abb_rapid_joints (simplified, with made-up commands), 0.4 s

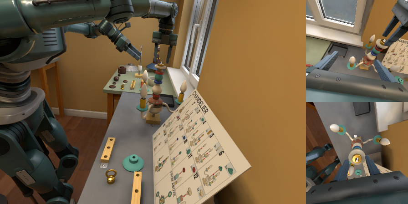R joints 107 -7 -104 38 -67 94 150, 569 24 339, -1 -1 -100, 96 -28 -1, 49. L joints 75 58 -74 136 37 -73 -114, 482 156 327, 81 -20 -56, -25 -97 -1, 110. Torso joints 466. Base. Camera 307 -727 483, 29 86 -42, 96 -26 12
T_ROB_R: MoveAbsJ [106.5,-7.5,-104.3,38.0,-66.9,93.9,150.4], v10, fine, tool0;
T_ROB_R: g_MoveTo 48.8;
T_ROB_L: MoveAbsJ [75.5,58.0,-73.6,135.9,36.9,-72.8,-113.5], v10, fine, tool0;
T_ROB_L: g_MoveTo 110.0;
Set_torso [465.6];
Set_base [0.0,0.0,0.0];

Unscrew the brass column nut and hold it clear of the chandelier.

T_ROB_R: MoveAbsJ [105.6,-6.9,-105.5,40.0,-67.1,91.8,160.1], v40, fine, tool0;
Set_base [0.0,0.1,0.0];
